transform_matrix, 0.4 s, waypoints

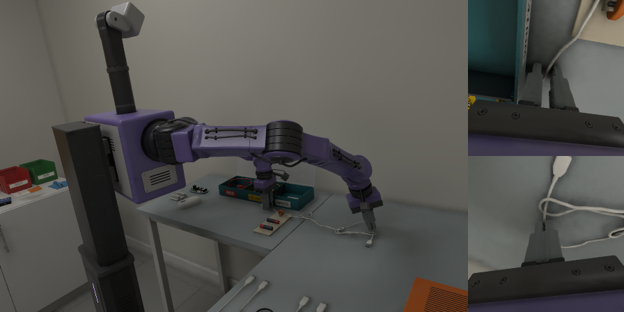R 574 -526 30, 26 -9 -96, -67 70 -25, 2. L 503 -125 13, 1 0 -100, -98 -20 -1, 16. Base. Camera -336 -1012 573, 60 76 -26, 76 -64 -12
right matrix: -0.693 -0.671 0.262 0.574 -0.710 0.699 -0.089 -0.526 -0.123 -0.248 -0.961 0.030; gripper: 0.002
left matrix: 0.200 -0.980 0.006 0.503 -0.980 -0.200 -0.004 -0.125 0.005 -0.005 -1.000 0.013; gripper: 0.016
base: 0.000 0.000 0.000

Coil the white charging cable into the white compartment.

right matrix: -0.694 -0.670 0.264 0.574 -0.709 0.699 -0.090 -0.526 -0.124 -0.250 -0.960 0.029; gripper: 0.000
left matrix: 0.226 -0.974 -0.004 0.502 -0.974 -0.226 -0.002 -0.122 0.002 0.004 -1.000 0.014
